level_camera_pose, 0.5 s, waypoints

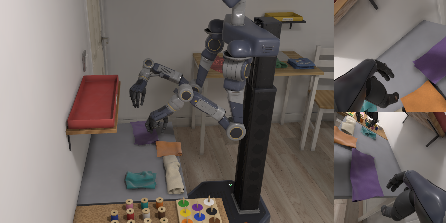R -155 844 1794, -7 98 -18, -42 -20 -89, 43, tips 15 18 124, 24 76 125, 6 76 125, -10 40 66, -21 39 59. L -45 815 1443, -7 100 0, 100 7 6, 36, tips 15 -21 125, 24 -73 126, 6 -73 126, -10 -40 66, -22 -39 60. Base. Camera 942, 0 44 90, 100 0 0
R461711699493598482458480411043t500500500i500500500m500500500r500500500l500500500 L489704611493600500600507506036t500500500i500500500m500500500r500500500l500500500 B500500500

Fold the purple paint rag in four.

R464711702493595470478470407048t500497500i500502500m500502500 L497700603483599498598517509040t500502500i500498500m500498500l501500499
